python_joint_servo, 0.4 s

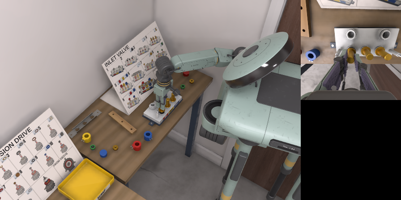R joints 97 103 -70 135 -67 94 -125, 506 -140 855, 0 0 -100, -25 -97 0, 17. Torso joints 549. Base. Camera 175 967 2178, 22 -63 -75, -94 -35 2
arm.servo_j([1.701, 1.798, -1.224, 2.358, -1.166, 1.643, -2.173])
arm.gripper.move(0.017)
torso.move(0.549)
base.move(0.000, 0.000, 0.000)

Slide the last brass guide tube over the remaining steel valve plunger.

arm.servo_j([1.701, 1.787, -1.248, 2.370, -1.191, 1.631, -2.169])
arm.gripper.move(0.008)
